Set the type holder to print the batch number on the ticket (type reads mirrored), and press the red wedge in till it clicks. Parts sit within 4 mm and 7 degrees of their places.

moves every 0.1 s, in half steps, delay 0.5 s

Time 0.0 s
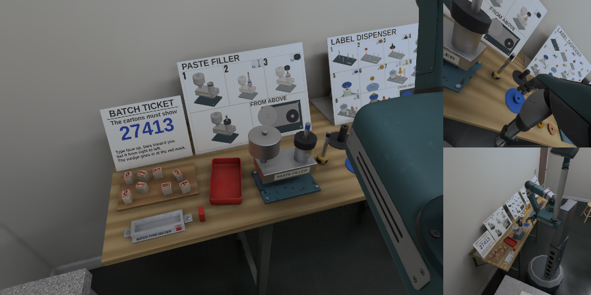C542 R586628363500600500506500600096t515488623i521606624m504606625e591498376

hold
Rt507504501i500503499m500501500
Rt537527501i501509496m500509499
Rt558557487i503525486m500522495
Rt550582466i505530479m500539482
Rt510587453i504527478m500535479
Rt485561464i503516485
Ri501507493
Rt492510493i500501499m501501499
Rt495503499i499480512m501489509
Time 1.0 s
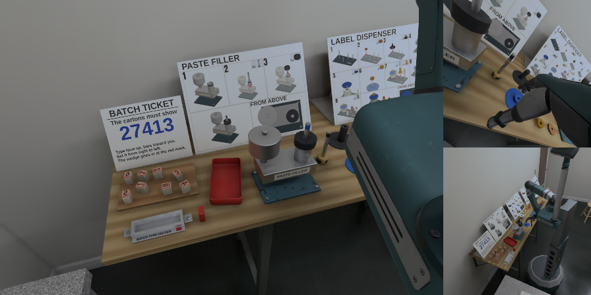C542 R586628363500600500506500600074t575540612i524627613m504630619e591498376

Rt500499502i497457513m501464516
Rt502496504i497448502m500444510
Ri498462492m500448497
Rm500470492
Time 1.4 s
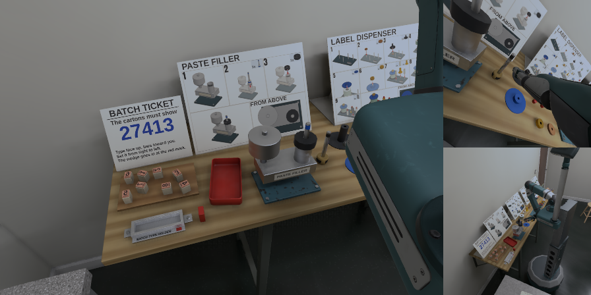C542 R586628363500600500506500600032t562599576i526641600m504651604e591498376

Rt502498501
hold
Ri500496498m500495498
R501490515i500493495m500492495
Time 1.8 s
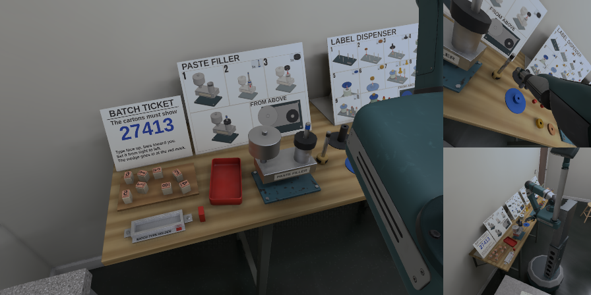C542 R586628363500600500506500600000t562598579i523591611m505604619e591498376

R500474538t499500500i500492495m500492494
R499448564i500493496m500492495
R499422580t498501499i500493496m500492495
R498400582498500501500t501500500i500498500m500497500
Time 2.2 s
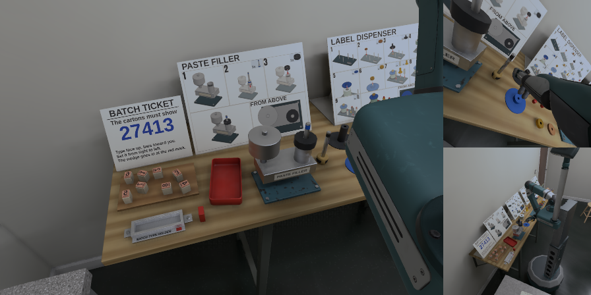C542 R586628363500600500506500600000t564596580i523581605m505585612e591498376

R500388577
R496378565
R492374554499500503500
R473374539499496503500
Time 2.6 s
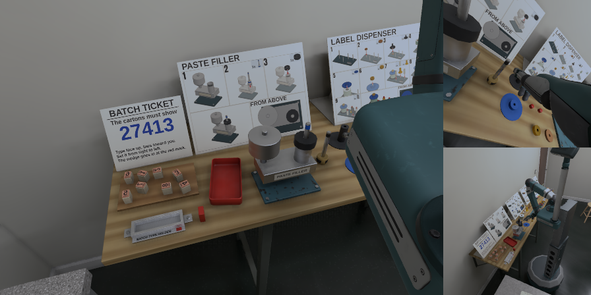C542 R586618374499600500506500600000t563596580i523570599m505573604e590481369

R451378523499490503500
R424392506497482504500
R401410489496478505500
R385432475496474505500
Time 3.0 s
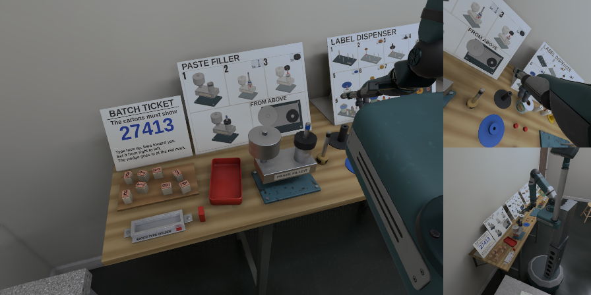C542 R586597387498600499506501600000t564596580i523570600m505572605e588454348

R375450464494472505500
R371466453494470505500
R370476442494470505500
R372482429492470506500
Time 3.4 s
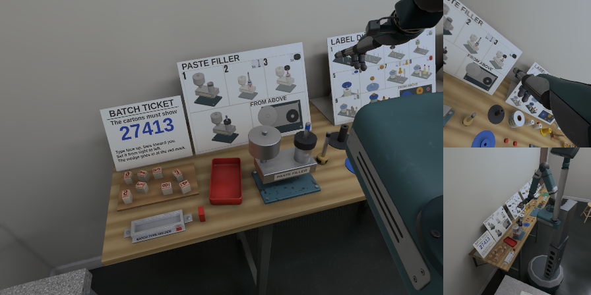C542 R575574390497600498497502600000t564596580i523570600m505572605e583440323

R377484420492470506500
R383484415491472505500
R388482412489474506500
R383480433489478506500
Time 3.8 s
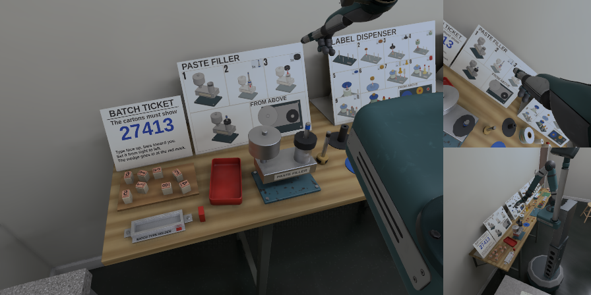C542 R551564383495600493477505597000t564596580i523570600m505572605e579437311

R368482463488482504500
R354484489490484503500
R350486498490488503500
R356486497490492503500
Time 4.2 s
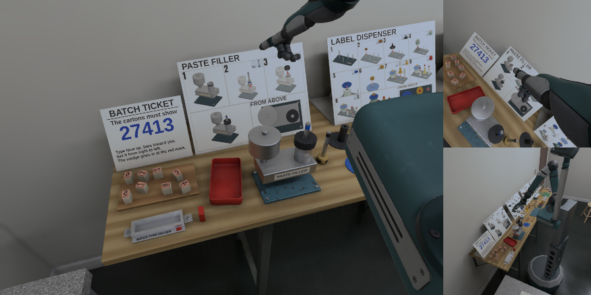C542 R528560367494599487458510590000t564596580i523570600m505572605e577436305

R366486494492494502500
R389488495494494501500
R418494498
R452498498
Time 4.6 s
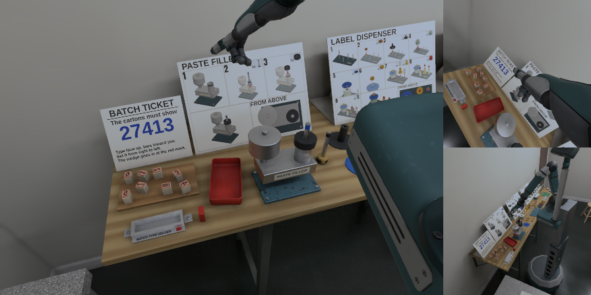C542 R502555362494598479446515583000t564596580i523570600m505572605e568438310

R480500497499500503500
hold
R500500500
hold
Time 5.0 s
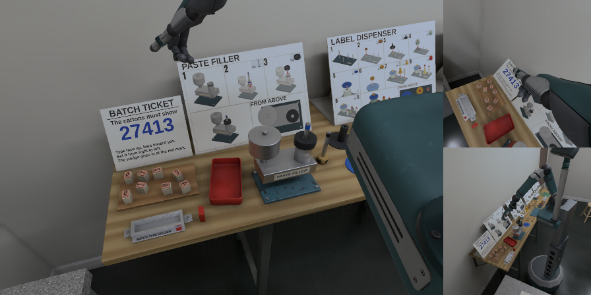C542 R477552361496596474442519580000t564596580i523570600m505572605e556443314

hold
hold
R502506499e500506500
R500516500e500516500
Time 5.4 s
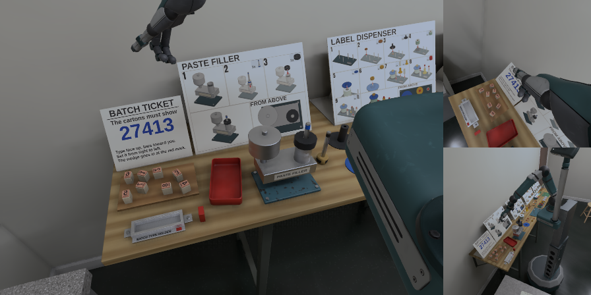C542 R473552361495596473442519579000t564596580i523570600m505572605e554444315

R500528500e500528500
R500536500e500538500
R500546500e498544501
R500554500e495548503
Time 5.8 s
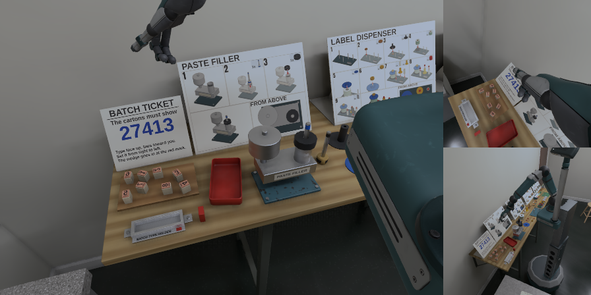C542 R473552361494596473442519579000t564596580i523570600m505572605e554444315

R500552500e495546503
R502546499e498544501
R503542501e500542500
R503542501e500544500
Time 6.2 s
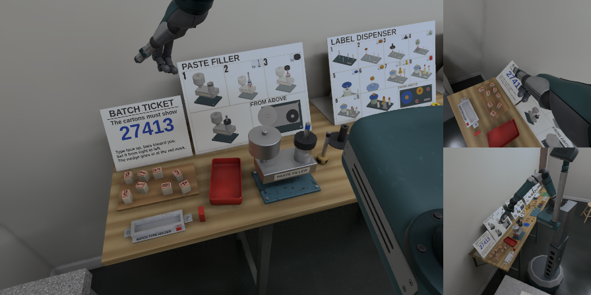C542 R473561361494596473442519579000t564596580i523570600m505572605e554451315

R500544500e498544501
R500542500e500544500
R500540500e502542499
R500542500e500544500
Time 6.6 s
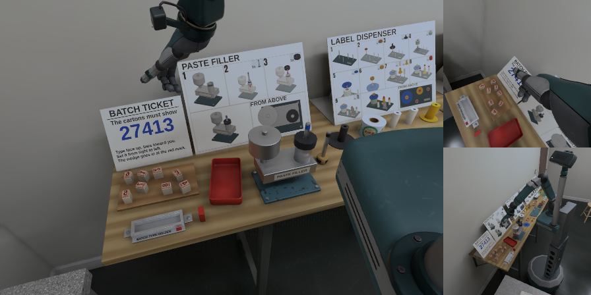C542 R473570361495596473442519579000t564596580i523570600m505572605e553460315

R500544500e498544501
R500542500e500544500
R500542500e500544500
R502542499e500544500
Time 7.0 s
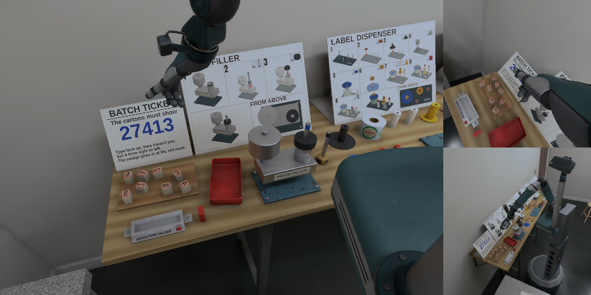C542 R473579361495596473442519579000t564596580i523570600m505572605e553469315

R502544499e500544500
R501544502e500544500
R501542502e500544500
R500542500e500544500
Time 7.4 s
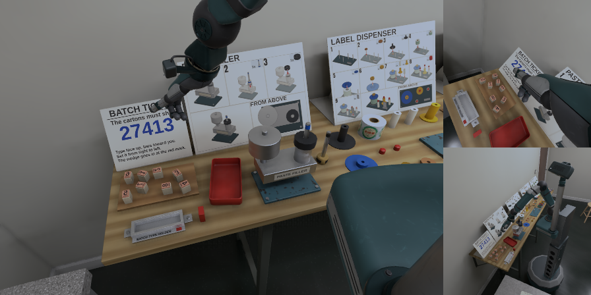C542 R473588361495596473442519579000t564596580i523570600m505572605e553478315

R500544500e500544500
R500544500e500544500
R500538500e504542498
R502526499e507538496
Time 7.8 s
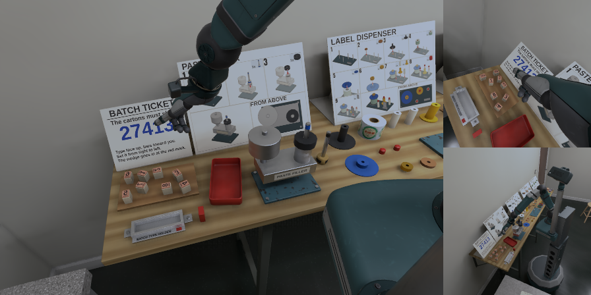C542 R473598361495596473442519579000t564596580i523570600m505572605e553487316

R502516499e505524497
hold
hold
Rt503497500m500496502
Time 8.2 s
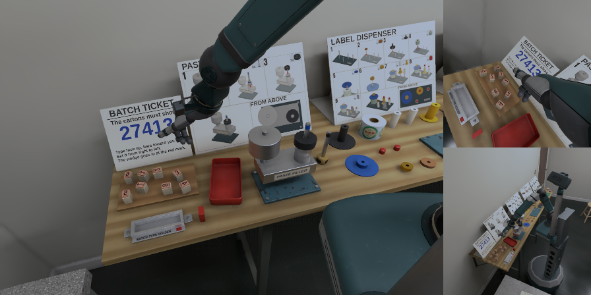C542 R473606361494596473442519579000t564596580i523570600m505572605e553496315

Rt503489506m500489504
Rt505487507m500485490
Rt522469510m500485489
Rt528459508m500486487
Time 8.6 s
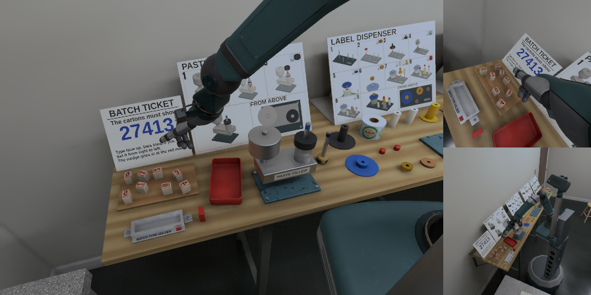C542 R473607361495596473442519579000t564596580i523570600m505572605e554499315

Rt524459506m500490487
Rt512462504m500491486
Rt502465505m500493486
Rt496468506m501495486
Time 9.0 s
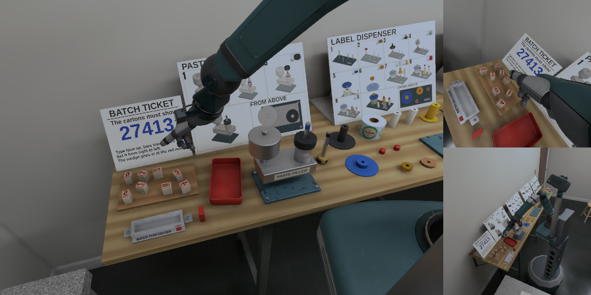C542 R473608361495596473442519579000t573581588i523570600m505557599e554499315

Rt495470503m501496486
Rt494471501m500498487
Rt492479502m500498491
Rt489487505m500499495
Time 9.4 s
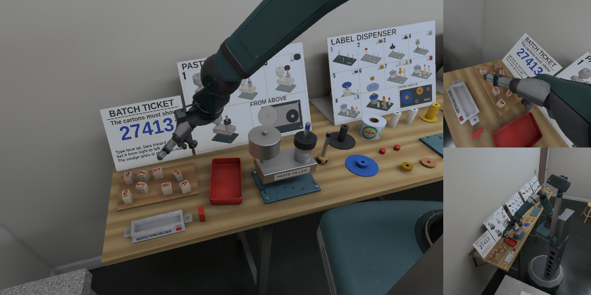C542 R473608361495596473442519579011t596531596i523570600m505545583e554499315

Rt483493510
Rt480495511
Rt477496511
Rt476497509
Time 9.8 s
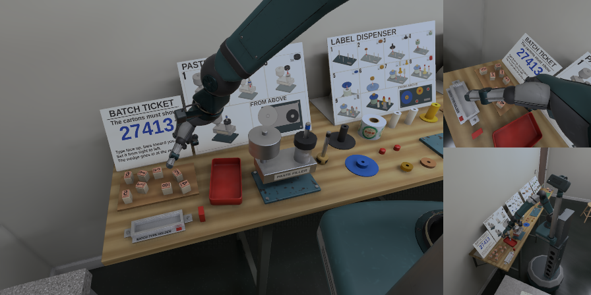C542 R473608361495596473442519579045t588496600i523570600m505541566e554499315

Rt475498508
Rt473499506
Rt473501504
Rt475502502
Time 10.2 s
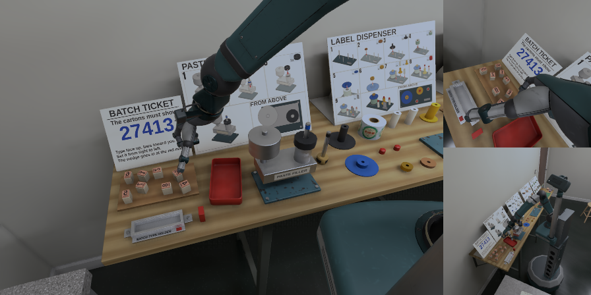C542 R473608361495596473442519579052t565488613i523570600m506540564e554499315

hold
Rt492501500
hold
hold
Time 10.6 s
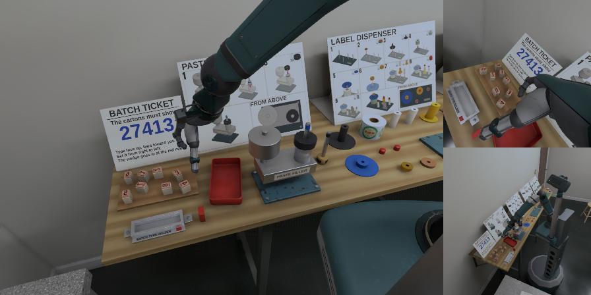C542 R473608361495596473442519579054t532486622i523570600m506540564e554499315

R482512509493504495500
R462528522486510487500
R439546534479514482500
R425554542476518476500
